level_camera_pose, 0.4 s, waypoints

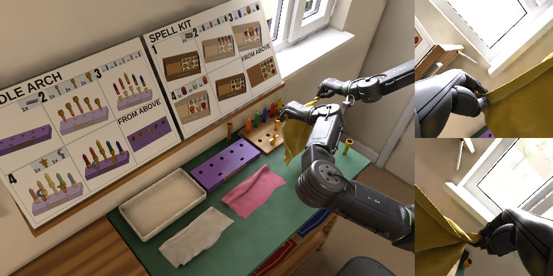R 433 832 1026, -27 91 31, -59 -41 69, 0, tips 10 41 103, 19 43 106, 2 41 107, -11 38 102, -24 40 92. L 289 833 905, -26 91 31, 59 41 -70, 0, tips 13 -46 99, 19 -48 105, 4 -48 105, -11 -43 102, -24 -44 92. Base. Camera 1091, 0 72 70, 100 0 0
R608708507473591531441459569000t500500500i500500500m500500500r500500500l500500500 L572708476474591531559541430000t500500500i500500500m500500500r500500500l500500500 B500500500

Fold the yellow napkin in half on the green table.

R605716509472590533441457568000t508535475i495475486m503484490 L569716479472590533558543431000t506476481i497523488m500511495r500501500l500499500
